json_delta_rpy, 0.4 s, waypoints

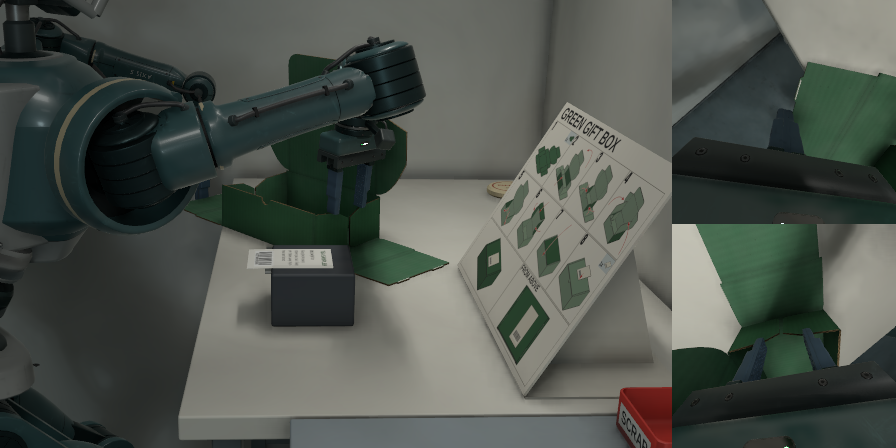R 503 -117 82, -1 10 -99, -100 -2 1, 51. L 502 286 7, 0 1 -100, 1 -100 -1, 0. Base. Camera -475 -1098 487, 66 68 -30, 72 -69 2

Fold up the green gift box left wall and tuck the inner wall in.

{"right": {"position": {"x": 2.3, "y": -0.9, "z": -8.9}, "rotation": {"roll": 0.2, "pitch": -0.3, "yaw": -0.2}, "grip": 0.46}, "left": {"position": {"x": 0.3, "y": -8.8, "z": 23.5}, "rotation": {"roll": -5.4, "pitch": -0.3, "yaw": -0.3}}, "base": {"forward": -0.3, "left": 0.2, "turn_left": 0.0}}
